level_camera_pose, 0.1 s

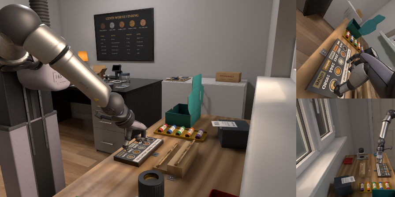R -48 330 664, 1 100 0, 70 0 72, 42, tips 13 2 97, 12 76 97, 5 36 62, -8 34 55. Base. Camera 1130, 0 23 97, 100 2 0
R488582416501600500570500572042t500500500i500500500m500500500r500500500 B500500500

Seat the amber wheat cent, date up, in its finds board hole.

R485571411501600500572500570039t500502499i500499500
